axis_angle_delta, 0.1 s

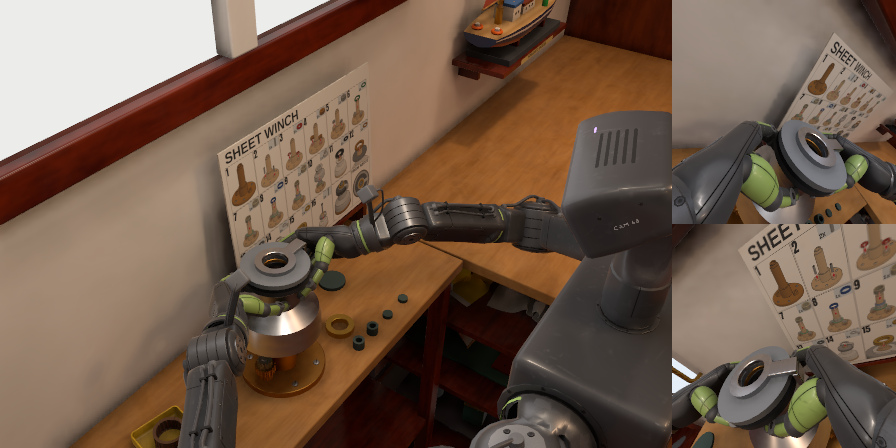R 539 8 191, 13 89 -45, 99 -16 -4, 66, tips 13 2 124, 22 85 126, 5 81 125, -10 43 56, -22 42 51. L 537 53 192, -11 -89 -44, -99 10 4, 63, tips 10 -11 124, 22 -90 125, 4 -88 125, -10 -43 56, -22 -42 51. Base. Camera -53 669 979, 47 -64 -61, -81 -59 0

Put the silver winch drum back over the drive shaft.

right position: 0.1 0.3 0.1; rotation: 0.90 -0.22 -0.38 0.6; gripper: 5.2; thumb: 1.1 3.3 -0.3; index: 0.0 -1.2 -0.1; middle: 0.0 -1.2 -0.2; ring: 0.0 0.0 0.0; little: 0.0 0.0 0.0
left position: -0.4 -0.7 0.2; rotation: -0.49 -0.49 -0.72 1.2; gripper: 4.9; thumb: 0.6 -2.8 -0.5; index: 0.0 2.0 -0.1; middle: 0.2 1.6 -0.2; ring: 0.0 0.0 0.0; little: 0.0 0.0 0.0
base: 0.0 0.0 0.0
